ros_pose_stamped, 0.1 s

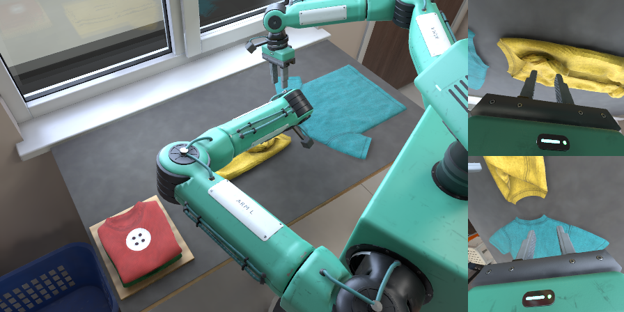R 590 -380 129, -25 9 -97, 91 -32 -26, 40. L 509 -190 81, 40 -12 -91, 30 96 0, 33. Base. Camera 133 499 921, 37 -52 -77, -80 -60 2
right_pose: {position: {x: 0.5896, y: -0.3804, z: 0.1293}, orientation: {x: -0.809, y: -0.572, z: 0.075, w: 0.109}}
right_gripper: {position: 0.0396}
left_pose: {position: {x: 0.5085, y: -0.1903, z: 0.0807}, orientation: {x: 0.146, y: 0.965, z: -0.031, w: 0.214}}
left_gripper: {position: 0.0332}
base: {forward: 0.0000, left: 0.0000, turn_left: 0.000}

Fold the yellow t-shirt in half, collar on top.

right_pose: {position: {x: 0.5894, y: -0.3788, z: 0.1283}, orientation: {x: -0.809, y: -0.572, z: 0.075, w: 0.109}}
left_pose: {position: {x: 0.5075, y: -0.1913, z: 0.0803}, orientation: {x: 0.132, y: 0.968, z: -0.036, w: 0.212}}
base: {forward: 0.0000, left: -0.0002, turn_left: 0.000}
